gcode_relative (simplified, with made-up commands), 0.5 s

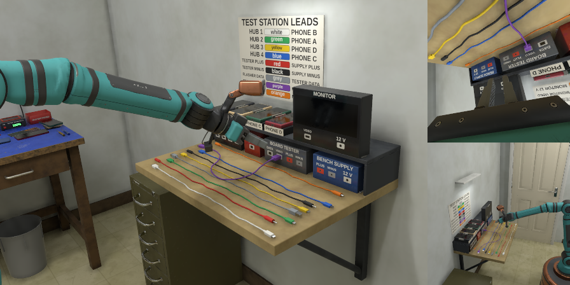R 876 -79 133, 75 -38 -55, 45 89 1, 18. Camera 67 -878 535, 59 74 -33, 77 -64 -7

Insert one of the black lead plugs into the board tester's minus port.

G91 G1 X-7.3 Y-45.6 Z-3.7 A0.2 B0.0 C-20.8 S17.9
